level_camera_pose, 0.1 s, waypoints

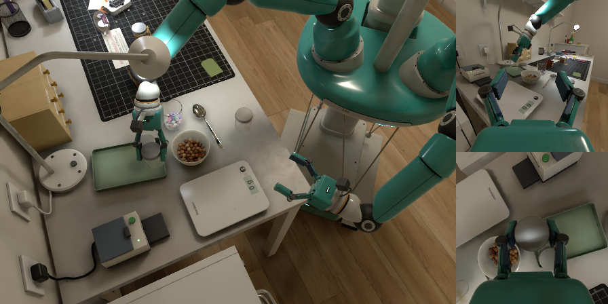R -196 853 464, -1 82 -58, -100 3 5, 52. L 153 800 394, -87 -17 46, 47 -1 88, 84. Camera 1720, 1 87 49, 100 -1 0
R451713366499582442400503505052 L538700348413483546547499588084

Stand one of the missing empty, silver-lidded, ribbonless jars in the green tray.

R436722365493583444401500513043 L538700348413482547548499588084
